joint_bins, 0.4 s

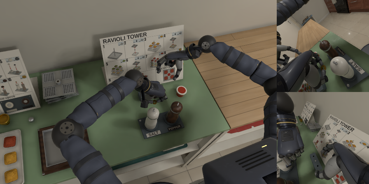R joints 88 44 -87 79 118 -57 -5, 601 -131 182, -30 35 -89, 76 64 -1, 64, tips 15 7 124, 24 86 125, 7 86 125, -10 40 66, -21 40 60. L joints 92 23 -97 87 116 -54 -42, 505 -35 128, 0 0 -100, 13 99 0, 7, tips 17 -31 106, 18 -61 108, 6 -44 65, -10 -41 58, -21 -41 52. Torso joints 710. Base. Camera 98 266 1015, 46 -24 -85, -35 -93 7

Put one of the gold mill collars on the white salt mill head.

129 128 128 128 128 127 129 171 128 128 128 128 128 128 128 128 128 128 128 128 128 128 128 149 146 133 158 135 121 146 0 128 128 128 128 128 128 128 128 128 128 128 128 128 128 128 125 128 128 128
